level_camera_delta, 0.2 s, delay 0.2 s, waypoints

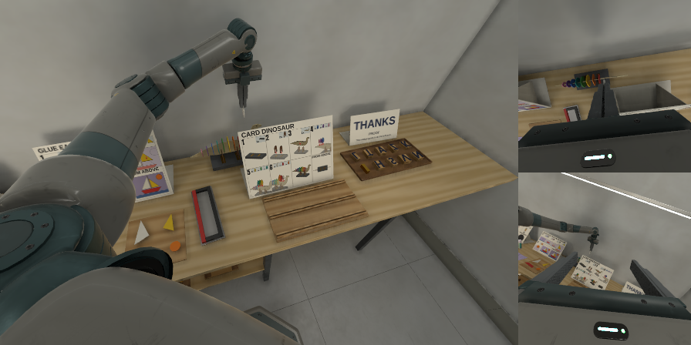R 476 129 60, -53 7 84, 82 -21 54, 128. L -67 446 747, -6 97 22, 96 0 28, 2. Base. Head 27 49. Camera 775, 0 76 65, 100 0 0

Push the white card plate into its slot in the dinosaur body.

R500500500500500500500 L492608514502504500498 B500500500 E498497
